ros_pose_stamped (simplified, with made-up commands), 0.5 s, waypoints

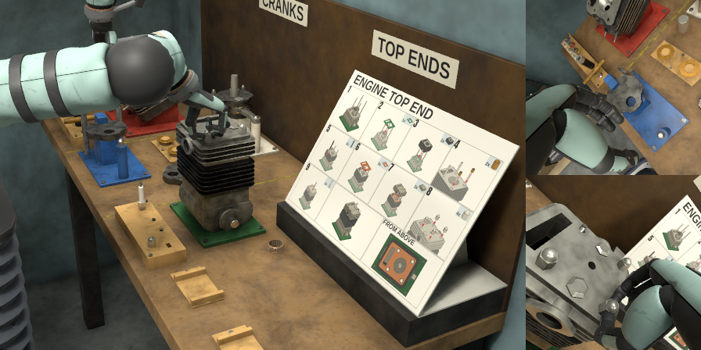R 543 -112 990, -1 0 -100, 99 -11 -1, 3, tips 14 27 90, 15 49 91, 5 37 55. L 455 230 1047, -1 -42 -91, 0 -91 42, 32, tips 13 -16 105, 20 -61 105, 5 -62 105. Base. Camera 96 -1165 1477, 42 79 -44, 89 -46 2
right_pose: {position: {x: 0.5428, y: -0.1119, z: 0.9904}, orientation: {x: -0.744, y: -0.668, z: 0.001, w: 0.003}}
right_gripper: {position: 0.0034}
right_thumb: {thumb_x: 0.0142, thumb_y: 0.0269, thumb_z: 0.0902}
right_index: {index_x: 0.0154, index_y: 0.0488, index_z: 0.0914}
right_middle: {middle_x: 0.0053, middle_y: 0.0369, middle_z: 0.0548}
left_pose: {position: {x: 0.4549, y: 0.2299, z: 1.0469}, orientation: {x: 0.977, y: -0.002, z: -0.005, w: 0.215}}
left_gripper: {position: 0.0325}
left_thumb: {thumb_x: 0.0128, thumb_y: -0.0164, thumb_z: 0.1049}
left_index: {index_x: 0.0203, index_y: -0.0612, index_z: 0.1054}
left_middle: {middle_x: 0.0051, middle_y: -0.0618, middle_z: 0.1053}
base: {forward: 0.0000, left: 0.0000, turn_left: 0.000}

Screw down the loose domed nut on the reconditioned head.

right_pose: {position: {x: 0.5418, y: -0.1106, z: 0.9909}, orientation: {x: -0.928, y: -0.374, z: -0.001, w: -0.002}}
right_gripper: {position: 0.0066}
right_thumb: {thumb_x: 0.0138, thumb_y: 0.0250, thumb_z: 0.0903}
right_index: {index_x: 0.0144, index_y: 0.0516, index_z: 0.0914}
right_middle: {middle_x: 0.0053, middle_y: 0.0369, middle_z: 0.0558}
left_pose: {position: {x: 0.4552, y: 0.2306, z: 1.0467}, orientation: {x: 0.976, y: -0.002, z: -0.005, w: 0.216}}
left_gripper: {position: 0.0326}
left_thumb: {thumb_x: 0.0124, thumb_y: -0.0161, thumb_z: 0.1049}
left_index: {index_x: 0.0205, index_y: -0.0614, index_z: 0.1058}
left_middle: {middle_x: 0.0050, middle_y: -0.0621, middle_z: 0.1052}
